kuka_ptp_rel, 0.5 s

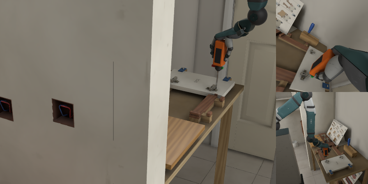R joints 98 49 138 -49 9, 21 -410 188, 7 -11 -99, -26 -96 9, 35, tips 10 19 124, 24 67 125, 7 70 125. Torso joints 921. Base. Camera 1769 135 825, -81 -43 -41, -48 88 2

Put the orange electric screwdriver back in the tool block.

PTP_REL {A1 -0.16, A2 -2.31, A3 1.31, A4 0.93, A5 0.13}
GRIP(19.7)
